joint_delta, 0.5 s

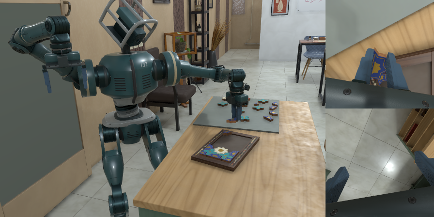R joints -25 134 46 93 -49 98 -147, 412 -290 1154, 0 0 -100, 0 100 0, 110. L joints -37 72 44 119 -101 101 116, 302 467 878, 1 1 -100, 99 16 1, 22. Torso joints 329. Base. Camera 1427 -256 1384, -90 28 -32, 31 95 -5

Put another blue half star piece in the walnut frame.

L499766335520609260911478 B500500500
